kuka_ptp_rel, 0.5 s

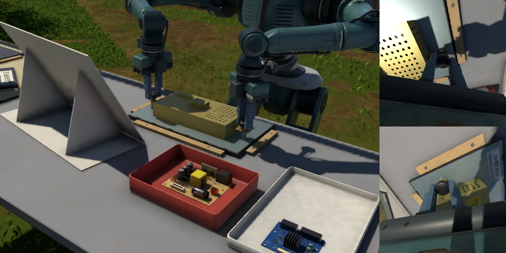R joints 87 33 -91 86 -92 87 155, 515 -153 62, 0 0 -100, -98 20 0, 25. L joints 90 33 -95 86 -90 85 -155, 516 154 63, 0 0 -100, 47 88 0, 25. Torso joints 372. Base. Camera 1392 586 520, -74 -51 -44, -58 81 3

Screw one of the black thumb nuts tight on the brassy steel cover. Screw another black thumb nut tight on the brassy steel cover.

R: PTP_REL {A1 0.08, A2 -0.01, A3 0.05, A4 0.02, A5 0.04, A6 0.12, A7 0.32}
R: GRIP(40.0)
L: PTP_REL {A1 0.27, A2 0.09, A3 -0.24, A4 0.11, A5 0.34, A6 0.04, A7 -0.23}
L: GRIP(40.4)
SET_torso({t1 -0.9})
